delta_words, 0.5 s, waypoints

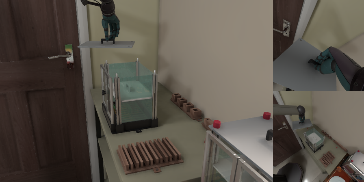R -145 164 1190, -5 100 3, 9 -3 100, 7, tips 15 38 125, 22 59 127, 4 61 125, -13 61 122, -27 77 109. Base. Camera 506, 0 35 94, 100 1 0

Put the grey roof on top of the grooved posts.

R right 56 up 4 near 106 cw 37 close 7t500515494i499490497m500496498r500499500l500500500
